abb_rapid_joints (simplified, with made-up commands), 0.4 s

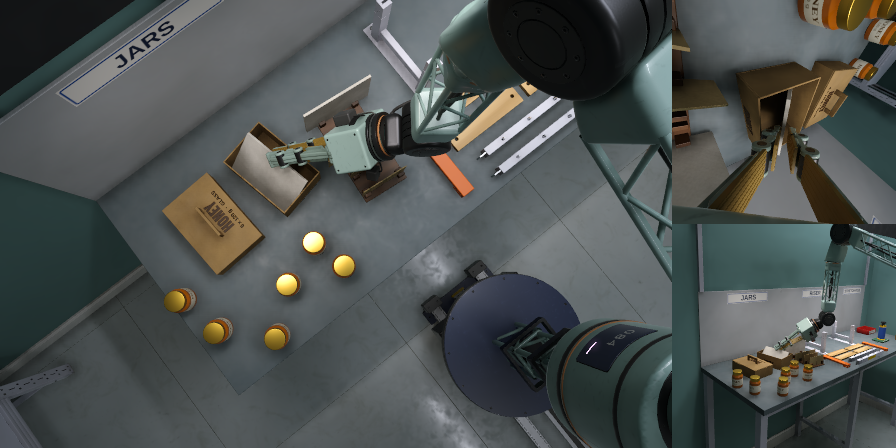R joints -6 63 116 -48 -54 57, 847 291 95, 49 66 -57, -17 72 68, 14. Torso joints 323. Camera 577 350 1104, 8 -6 -99, -60 -80 0
MoveAbsJ [-6.0,62.9,115.8,-47.9,-54.4,56.6], v10, fine, tool0;
g_MoveTo 14.0;
Set_torso [323.2];

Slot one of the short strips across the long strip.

MoveAbsJ [-3.7,60.6,116.6,-52.1,-53.3,55.7], v100, fine, tool0;
g_MoveTo 22.0;
